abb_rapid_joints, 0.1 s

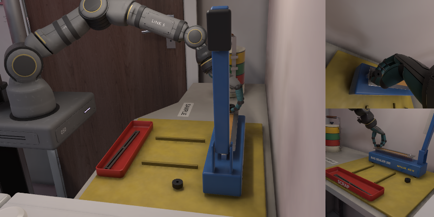R joints -38 58 -46 68 21 38 33, 655 76 114, -2 2 -100, 88 -47 -2, 18, tips 14 25 104, 18 56 105, 3 55 104. Torso joints 523. Base. Camera 716 -824 491, -26 89 -39, 97 25 -7
MoveAbsJ [-38.3,57.5,-46.3,67.9,21.3,38.1,32.7], vmax, fine, tool0;
g_MoveTo 17.7;
Set_thumb [14.3,25.1,103.8];
Set_index [18.3,55.9,104.9];
Set_middle [3.4,54.9,103.7];
Set_torso [523.2];
Set_base [0.0,0.0,0.0];

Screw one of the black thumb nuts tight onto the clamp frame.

MoveAbsJ [-40.7,67.2,-56.2,56.1,20.3,53.8,57.9], vmax, fine, tool0;
g_MoveTo 3.1;
Set_thumb [14.2,34.7,100.3];
Set_index [17.8,49.9,102.8];
Set_middle [3.4,52.9,102.7];
Set_base [-0.1,0.0,0.0];
